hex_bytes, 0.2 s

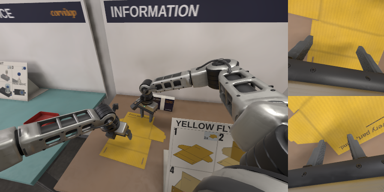R 14 458 445, 0 100 1, -81 -1 59, 50. L -120 460 331, 8 95 30, 96 0 -27, 100. Base. Camera 515, 0 56 83, 100 0 0

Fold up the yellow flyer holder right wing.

8008008008008008008BC7D08098C3800800800174800800800
